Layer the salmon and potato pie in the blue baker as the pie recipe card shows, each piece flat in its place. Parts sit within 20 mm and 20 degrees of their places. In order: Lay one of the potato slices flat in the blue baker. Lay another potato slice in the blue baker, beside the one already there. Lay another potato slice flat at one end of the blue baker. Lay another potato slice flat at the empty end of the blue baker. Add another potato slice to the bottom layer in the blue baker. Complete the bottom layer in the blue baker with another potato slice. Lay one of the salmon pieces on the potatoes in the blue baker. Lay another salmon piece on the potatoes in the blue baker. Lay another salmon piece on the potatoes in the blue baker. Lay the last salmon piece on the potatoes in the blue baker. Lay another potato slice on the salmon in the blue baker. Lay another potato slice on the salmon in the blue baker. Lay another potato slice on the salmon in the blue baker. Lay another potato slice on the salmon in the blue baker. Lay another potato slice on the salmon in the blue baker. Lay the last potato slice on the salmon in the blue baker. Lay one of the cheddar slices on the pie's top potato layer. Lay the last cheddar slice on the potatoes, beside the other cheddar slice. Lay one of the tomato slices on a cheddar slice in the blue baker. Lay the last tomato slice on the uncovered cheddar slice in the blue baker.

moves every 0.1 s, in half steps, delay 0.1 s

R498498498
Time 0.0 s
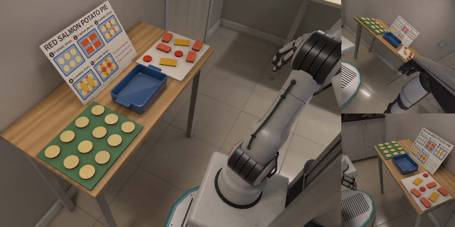C551 R625670448500600500407500538136t521485675i530648677m506649678r482650673l460647646e585591369

Ri499500500m500497500
Ri497500500m500473498r500485502l500497502
Ri494500500m501437479r501441491l502469509
Ri493500499m502423446r502416458l509424494
Rm503444439r503429424l511413455
Rm502476456r501467433l506445432
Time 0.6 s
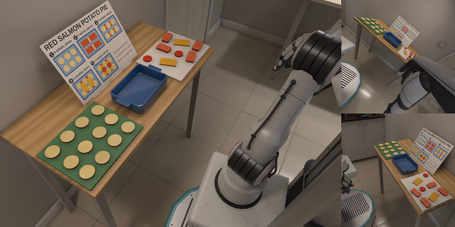C551 R625670448500600500407500538104t521484675i523646677m507573641r484574647l466589650e585591369

Rm501495483r501494465l502484451
Rm500498491l501501481
Rm500500493r501500497l501502495
Rm500500495r501500498l500502495 B501496500
Rl500501496 B504486500
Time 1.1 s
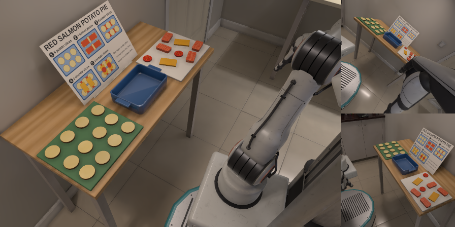C551 R625670448500600500407500538097t521484675i522643678m509561606r486557594l470555588e585591369

B507472500
B510459500
B512449500
R498502504 B514444500
B515442500
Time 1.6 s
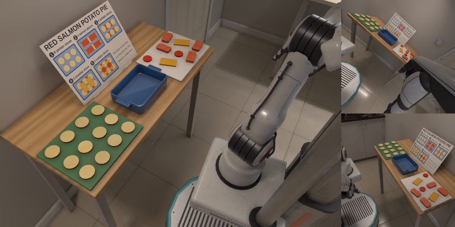C551 R628670468500600500407500538097t521484675i522643678m509562606r486557594l470556585e588590386

B514444500
B513448500
B511455500
B508467500
B505481500
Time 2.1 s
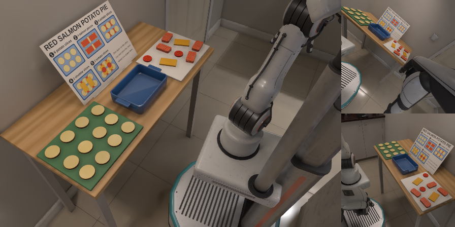C551 R632670497500600499407500538097t521484675i522643678m509562606r486557594l470556585e592591416

hold
hold
hold
hold
hold
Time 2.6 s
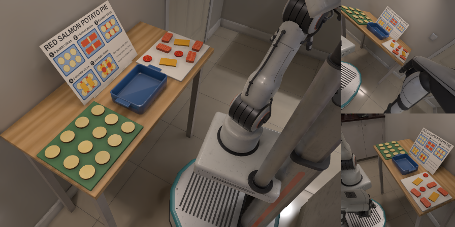C551 R632670500500600500407500538097t521484675i522643678m509562606r486557594l470556585e592590421

hold
hold
R477500492500496500500t500504501i499497500
R454502484500492500500t500510501i499492500
R421504473500486500500t500514501i500492499
R398508463500482500500t500513500i500493498
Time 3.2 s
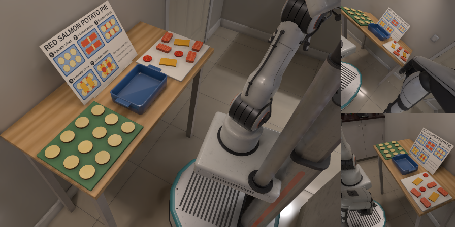C551 R628670498499600500406500535089t521489676i521638679m509562606r486557594l470556585e590590419

R384508458500480500500t500512500i500493499
R377508455500478500500t500513500i500489500
R377508455498478502500t500513500i500486500
R375508455498478504500t500512500i500487500
R378508457498480504500t500511500i500487500
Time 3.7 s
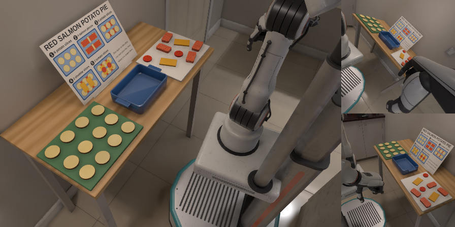C551 R598673487501600500401501517060t522510677i521622678m509562606r486557594l470556585e574586404

R378508457498478504500t500510500i500488500
R378510457498478504500t500510500i500488500
R378510457500478504500t500509500i500489500
R380510457500478504500t500509500i500489500
R375508455498478504500t500510500i500489500
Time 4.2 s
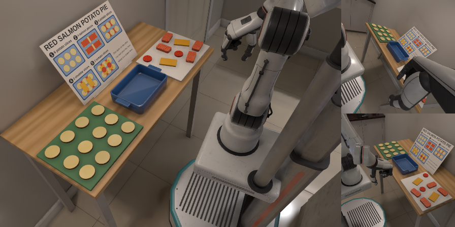C551 R565676475501600500400501496035t522526677i522603678m509562606r486557594l470556585e567587387

R375508455498480504500t500510500i500496500
R378508457501480506500t500509500i500496500
R377510455501478506500t500504499i500494499m500500499r500500499l501500499
R379510453501478506500t499500500i500498500m500501500r499500500
R381510450501478506500t500501500i500498500
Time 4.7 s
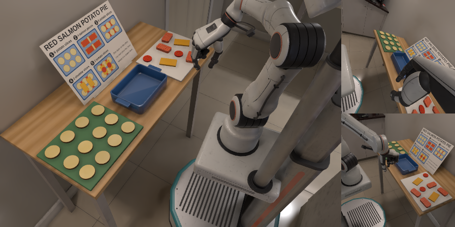C551 R532679463502600500403502476016t522539676i522593678m509561605r486557594l470556585e574589378

R381510446499476506500t501510498i501492498m500500498r500501498l500500498
R381510446499476506500t500501500i499500500m500500501r500500501l500500501
R383510446499478508500t500503499i500497499m500499500r500501500l501500500
R385508444499478508500t499496501i499505501m500500502r500500501l500500501
R386510442501476506500
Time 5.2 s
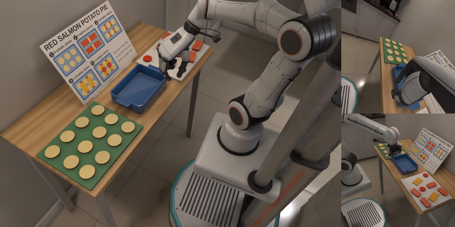C551 R501682449502600500411502455012t522542676i522589677m509562605r486557593l470556584e580587387

R384510440501476506500m499500500
R384510440499476506500m499500500
R384510440497476506500
R384510442499478506500i500501500
R384510440499478506500
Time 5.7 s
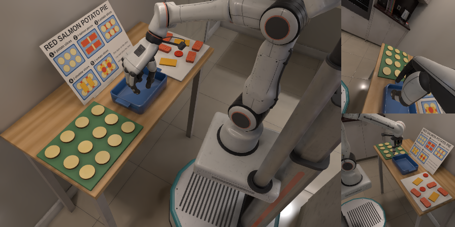C551 R470685433502600500423502436014t521541676i522591678m508562606r486557593l469556585e569586402

R384510440499476506500
R384512440497476506500i500501500m499500500
R384512440497476506500
R391512444499478506500i501501500
R397510447498478504500m499500499
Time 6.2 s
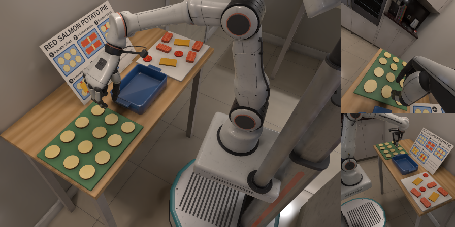C551 R439688416501600500440500420015t521541676i523591678m508562606r486557593l469556585e545590411

R422506459498484504500
R447504473498490504500i500501500m498500499
R475500488i501501500m499500500
hold
R500498502498500504500i501501501
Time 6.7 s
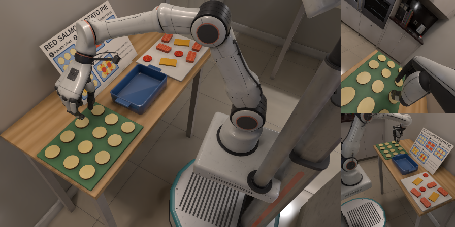C551 R421690406501600500451500413015t521541676i524591678m506562606r486557593l469556585e528598412

Rm499499500
Ri501500500
R502498500
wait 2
R504496502m499500500
hold
